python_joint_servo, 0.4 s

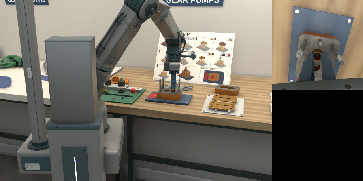R joints -79 -31 -118 112 -32 57 69, 329 -356 61, 0 0 -100, -100 5 0, 13. Torso joints 446. Camera -1068 -212 492, 95 2 -31, 2 -100 -1
arm.servo_j([-1.378, -0.532, -2.063, 1.955, -0.566, 0.989, 1.200])
arm.gripper.move(0.013)
torso.move(0.446)

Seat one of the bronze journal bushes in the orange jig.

arm.servo_j([-1.400, -0.556, -2.088, 1.968, -0.594, 0.962, 1.222])
